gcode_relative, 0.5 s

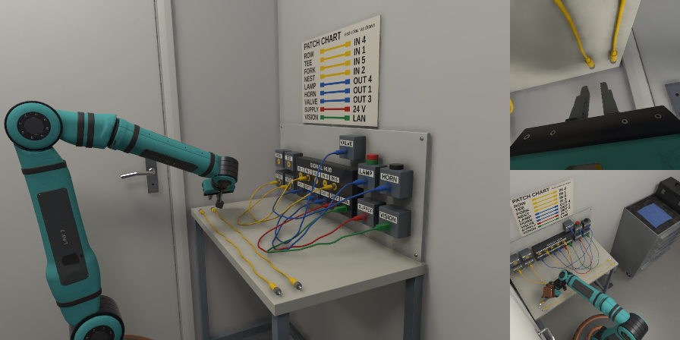R 521 199 71, 10 82 -57, -99 12 0, 22. Camera 63 -1054 406, 45 88 -18, 89 -46 -3

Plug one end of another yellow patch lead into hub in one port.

G91 G1 X0.1 Y1.1 Z-1.5 A-0.2 B-0.1 C0.3 S21.6
